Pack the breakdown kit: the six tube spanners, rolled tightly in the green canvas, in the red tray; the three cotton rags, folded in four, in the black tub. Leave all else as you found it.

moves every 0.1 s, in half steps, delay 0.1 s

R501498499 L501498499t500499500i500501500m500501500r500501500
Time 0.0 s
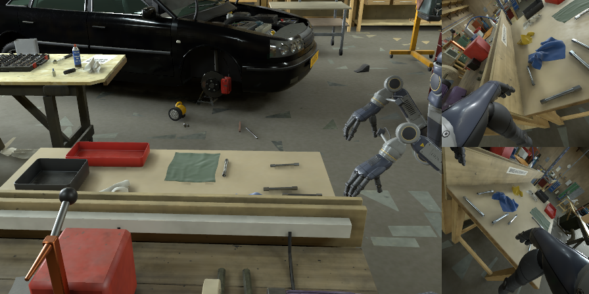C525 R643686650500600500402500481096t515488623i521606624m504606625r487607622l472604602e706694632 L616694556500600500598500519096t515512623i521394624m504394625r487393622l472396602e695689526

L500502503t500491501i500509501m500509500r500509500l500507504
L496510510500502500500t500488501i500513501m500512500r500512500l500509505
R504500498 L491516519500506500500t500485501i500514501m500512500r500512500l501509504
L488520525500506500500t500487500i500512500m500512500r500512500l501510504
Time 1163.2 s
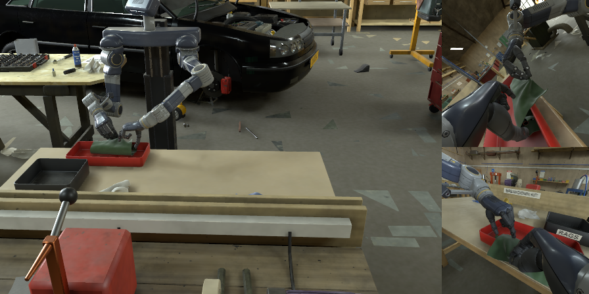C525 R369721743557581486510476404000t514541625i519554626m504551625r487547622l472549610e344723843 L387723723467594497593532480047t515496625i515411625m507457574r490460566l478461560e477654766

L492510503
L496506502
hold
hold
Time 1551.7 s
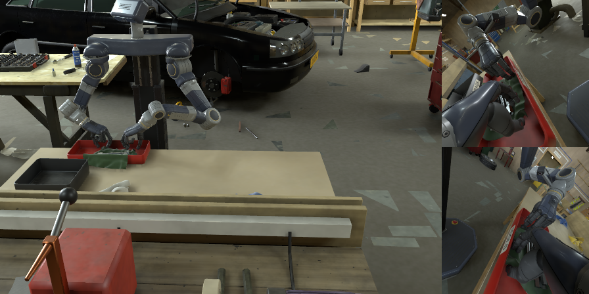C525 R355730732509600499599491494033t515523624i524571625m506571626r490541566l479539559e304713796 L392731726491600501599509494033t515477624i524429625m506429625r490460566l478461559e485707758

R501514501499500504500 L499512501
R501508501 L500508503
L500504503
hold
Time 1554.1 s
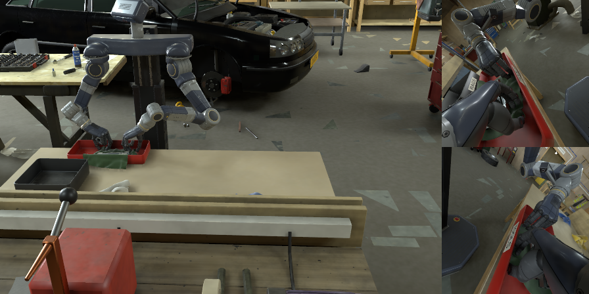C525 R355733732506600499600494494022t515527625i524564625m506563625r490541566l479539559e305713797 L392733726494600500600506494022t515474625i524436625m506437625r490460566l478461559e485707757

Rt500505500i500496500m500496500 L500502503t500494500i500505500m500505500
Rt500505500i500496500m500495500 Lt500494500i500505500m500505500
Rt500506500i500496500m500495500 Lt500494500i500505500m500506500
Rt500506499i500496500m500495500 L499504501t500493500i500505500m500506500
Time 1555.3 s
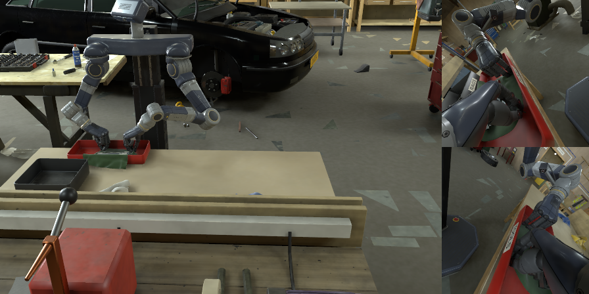C525 R355733732507600499600493494000t515538626i525551626m507551627r490541566l479539559e305713797 L392733726493600500600507494000t515461625i525450626m506448626r490460566l479461559e484707758

R499504501t503526489i495487495m498486492r500500497l501500497 Lt504468485i495515494m498517491l501500497
Rt504533484i495484493m497482490 Lr500500497
R499502501r500500497l501501497 Lr500500497l500500498
Rr500500497l501500498 L503506503t503468485m497517491l500500498
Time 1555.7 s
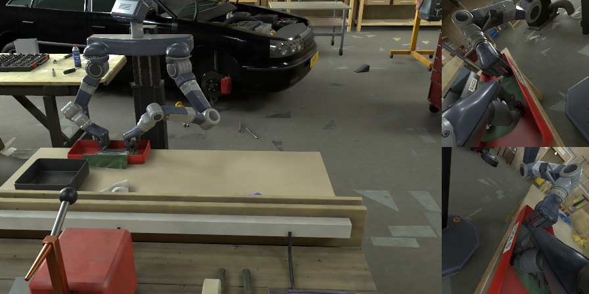C525 R355733732507600499600493494000t514540625i520549625m506550627r490541563l479540556e305713797 L392733726493600500600507494000t516461625i527452625m508449626r491460562l479461556e484707758

Ri499485493l500500498 Lr500500497l500499498
R499504501r500500497l500500498 Ll500499498
Rl500500498 L503504500r499499497l500499498
Rr500501497l500501498 Ll500499498
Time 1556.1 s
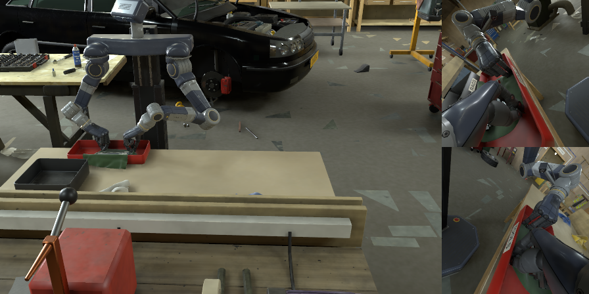C525 R355733732507600499600493494000t515540625i522550625m507549627r490540559l479540553e305713797 L392733726493600500600507494000t515461625i526453625m506450626r490459559l479459553e484707758

Rl500501498 Lr500499498l500499498
R497502500 L503506500r500499498
Rr499501499l500501499
L503504500r500499499
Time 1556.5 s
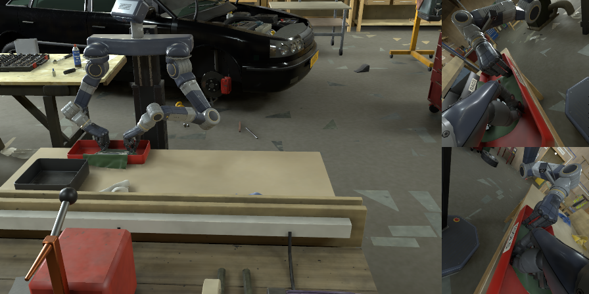C525 R355733732507600499600493494000t516540625i522550625m507549627r490541557l478541552e305713797 L392733726493600500600507494000t515461625i526453625m506450626r490458556l478458551e484708758

R499504501r500501499 Lr500498499
Rr500501499
hold
R499502501
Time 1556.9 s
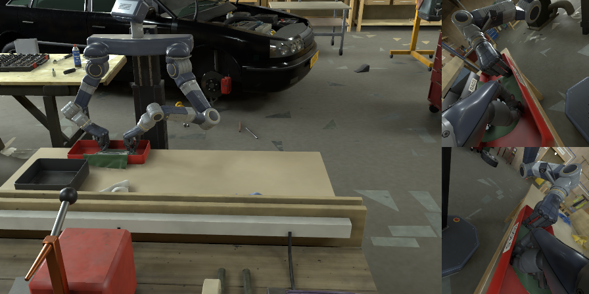C525 R355733732507600499600493494000t516540625i522550625m507549627r490543556l478541551e305713797 L392733726493600500600507494000t515461625i526453625m506450626r490457555l478458551e484707758

L503506500
hold
hold
hold
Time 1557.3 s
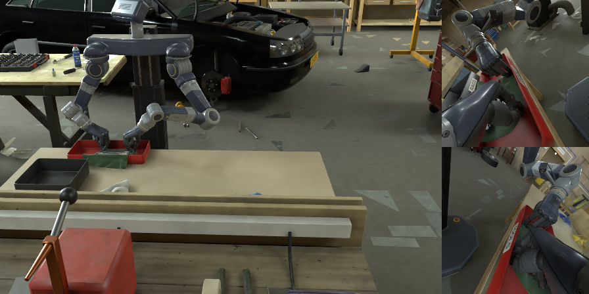C525 R355733732507600499600493494000t516540625i522550625m507549627r490543556l478541551e305713797 L392733726493600500600507494000t515461625i526453625m506450626r490457555l478458551e484708758

R497498500499500499500 L503502500500500500500
R496494499500500497500 L503498497501500501500
R496488496500500494500 L503494494502500504500
R496484496500500494500 L503490494500500506500
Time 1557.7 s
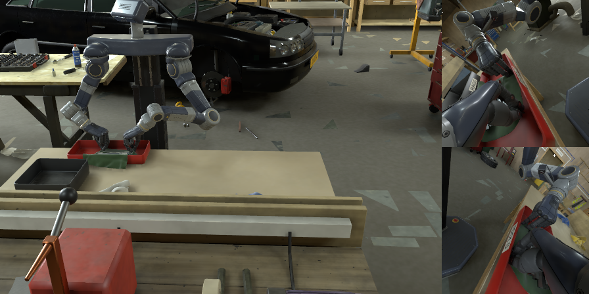C525 R355732731509600499599490494000t516540625i522550625m507549626r490543556l478541551e305713797 L392732725491600501599509494000t515461625i526453625m506450626r490457555l478458551e485708758

R496484496500500494500 L503488494499500507500
R497484494501500493500 L501488496499500507500
R495486493501500493500 L501490493502500507500
R495486490501500493500 L501490493505500507500
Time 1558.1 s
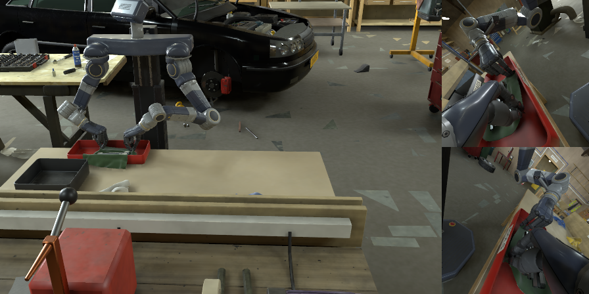C525 R355728730515599500599485494000t516540625i522549625m507548626r490543556l478542551e304712795 L392730724486599502599514494000t515461625i526453625m506450626r490457555l478458551e485708759

R495488490502500491500 L501492493505500507500
R495488490504500493500 L501492493505500507500
R495488490504500493500 L501492493505500507500
R495488490502498491500 L501492493502500507500
